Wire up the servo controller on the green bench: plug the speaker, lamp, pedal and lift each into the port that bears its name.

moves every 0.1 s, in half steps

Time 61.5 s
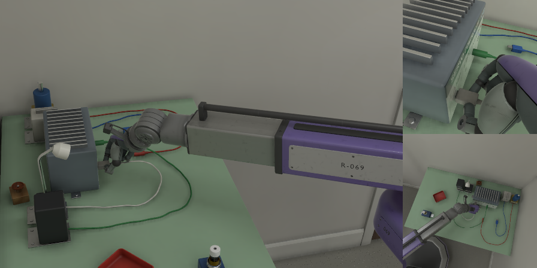C534 R450728541455587480480512597000t515533605i519560604m507533570r492529564l483530557e505680515

R483502493
R484502491498502499500
R484502491498502499500
hold
R486502492500500500500
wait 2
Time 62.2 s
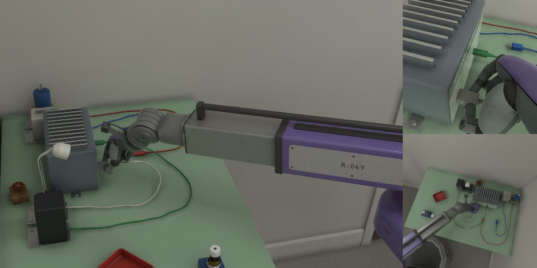C534 R449728541454587480482513597000t514534605i518561604m507533570r492529564l483530557e503680515

R495500497t504514492i503486492r500500499
R502498504t501500500i500499500r500500501l501500500
R504498505t500499500i500501500r499500500l499500500
R503498506r500500499l499500500
Rt500499499i500500499r500500499l501500500
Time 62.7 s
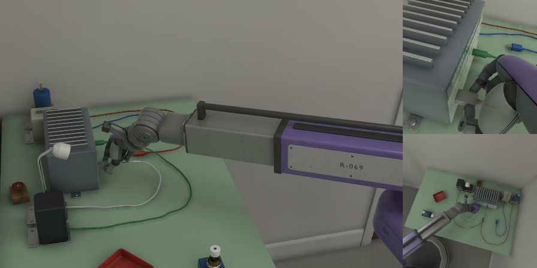C534 R450728541455587480481513597001t514532606i518563605m507533570r492529565l482530557e504680516

R502500504t500499499i500501500l501500500
Rt500495500i499505501m500500501r500500501l501500501
Rt501495500m500502505r500500503l500500506
Rt503497498m499501511r500499506l500500507
Rt503500498m499502511r499501509l500501508
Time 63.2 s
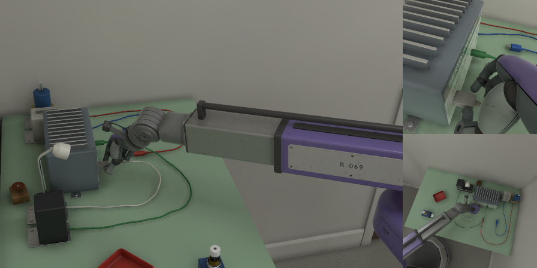C534 R450728542455587480482513597009t516526604i517568605m507533578r492529570l482530562e504680516

R503496499i500501500m500502509l500501504
R503486502m500502506r499502505l500501502
R507472509m500501503r500501503l500501502
R513462529m500501502r500501503l500501505
R521458556m500501502l500501505
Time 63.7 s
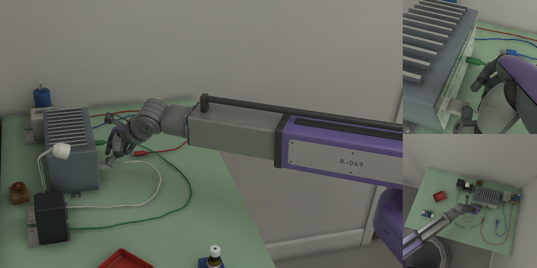C534 R452723546455587480482513597010t517527604i518569605m507536586r492531577l482532569e505676518

R525464584502498501500
R526476601502496501500
R528486611504494500500
R527494613506492501500
R525500612508490502500
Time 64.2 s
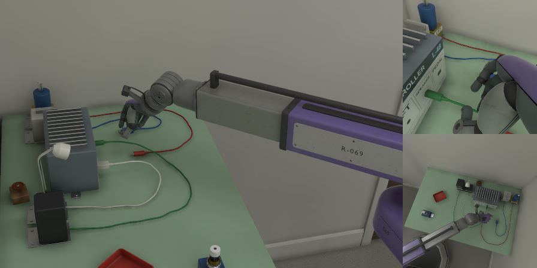C534 R458719571455587480477510597010t517527604i518569605m507536587r491531578l482532570e511672539

R524508614507490504500
R523516611507490504500
R522524605508490502500
R519538590506492501500
R513548568503496502500
